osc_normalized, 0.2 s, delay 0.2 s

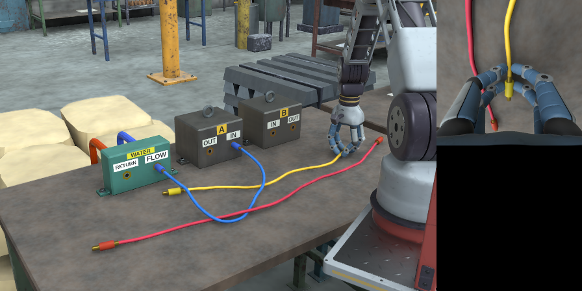R 565 -447 859, 0 0 -100, 100 -9 0, 4, tips 19 -9 148, 18 11 148, -18 13 146, -18 -14 146. Camera 86 911 1490, 52 -75 -40, -82 -57 -1

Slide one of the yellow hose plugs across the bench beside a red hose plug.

[-0.015, -0.133, -0.003, 0.000, 0.000, 0.000, 1.00, 0.000, 0.000, 0.000, 0.000, 0.000, 0.000, 0.000, 0.000, 0.000, 0.000, 0.000, 0.000]
